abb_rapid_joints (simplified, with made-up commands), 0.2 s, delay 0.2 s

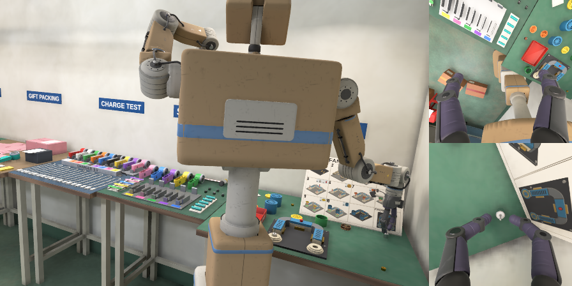R joints 8 22 69 64 -11 -87 0, 168 -663 41, 0 0 -100, 50 -86 0, 29, tips 0 -23 146, 0 23 147. L joints 131 6 -112 85 -77 42 -104, 393 117 458, 0 0 -100, 0 -100 0, 126, tips 0 75 146, 0 -74 147. Torso joints 661. Base. Camera -856 207 558, 98 -12 -18, -11 -99 7
T_ROB_R: MoveAbsJ [7.8,22.2,69.2,63.8,-11.1,-87.2,0.2], v10, fine, tool0;
T_ROB_R: g_MoveTo 29.5;
T_ROB_R: Set_thumb [0.0,-23.4,146.0];
T_ROB_R: Set_index [0.0,22.7,146.5];
T_ROB_L: MoveAbsJ [131.5,5.6,-112.3,85.0,-76.9,42.4,-103.9], v10, fine, tool0;
T_ROB_L: g_MoveTo 126.1;
T_ROB_L: Set_thumb [0.0,74.6,146.0];
T_ROB_L: Set_index [0.0,-74.1,146.5];
Set_torso [661.3];
Set_base [0.0,0.0,0.0];

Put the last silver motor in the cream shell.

T_ROB_R: MoveAbsJ [7.6,23.0,68.3,58.9,-10.5,-82.7,0.2], v100, fine, tool0;
T_ROB_R: g_MoveTo 29.7;
T_ROB_R: Set_thumb [0.0,-23.5,146.0];
T_ROB_R: Set_index [0.0,22.8,146.3];
Set_base [0.0,-0.2,0.0];
